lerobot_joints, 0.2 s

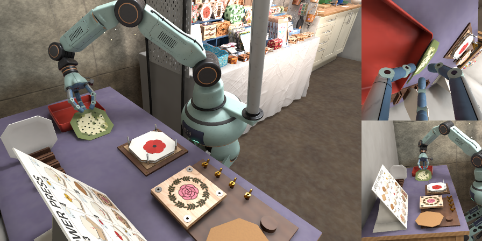R joints 42 37 80 38 87 -144, 423 -225 72, 4 66 -75, 4 75 66, 30, tips 0 -23 147, 19 12 146, -19 12 146. Torso joints 149. Base. Camera 689 650 560, -56 -62 -54, -75 66 1
{"j1.pos": 42.3, "j2.pos": 37.0, "j3.pos": 80.0, "j4.pos": 37.9, "j5.pos": 86.8, "j6.pos": -143.9, "grip.pos": 21, "thumb_x.pos": 0.0, "thumb_y.pos": -23.4, "thumb_z.pos": 146.6, "index_x.pos": 19.5, "index_y.pos": 11.6, "index_z.pos": 146.4, "middle_x.pos": -19.3, "middle_y.pos": 11.6, "middle_z.pos": 146.3, "t1.pos": 149.4, "forward.pos": 0.0, "left.pos": 0.0, "turn_left.pos": 0.0}

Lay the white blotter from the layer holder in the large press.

{"j1.pos": 42.0, "j2.pos": 34.3, "j3.pos": 80.3, "j4.pos": 33.6, "j5.pos": 83.2, "j6.pos": -141.8, "grip.pos": 21, "thumb_x.pos": 0.0, "thumb_y.pos": -23.1, "thumb_z.pos": 146.5, "index_x.pos": 19.6, "index_y.pos": 11.5, "index_z.pos": 146.5, "middle_x.pos": -19.5, "middle_y.pos": 11.6, "middle_z.pos": 146.2, "t1.pos": 149.5, "forward.pos": 0.0, "left.pos": -0.1, "turn_left.pos": 0.0}
